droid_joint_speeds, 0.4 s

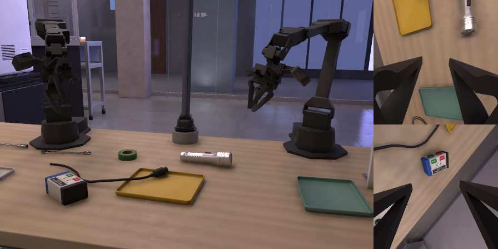R joints 27 -20 119 -2 47 78, 387 -309 211, 51 23 -83, 61 59 53, 66. L joints 41 -17 115 8 56 102, 313 219 203, 25 -37 -90, -84 37 -39, 37. Camera 1285 108 395, -97 -8 -25, -8 100 1

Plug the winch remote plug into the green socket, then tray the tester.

[0.04, 0.33, -0.20, -0.05, -0.07, -0.57, 0.00, 0.22, 0.50, -0.39, -0.04, 0.02, -0.50, 0.43]
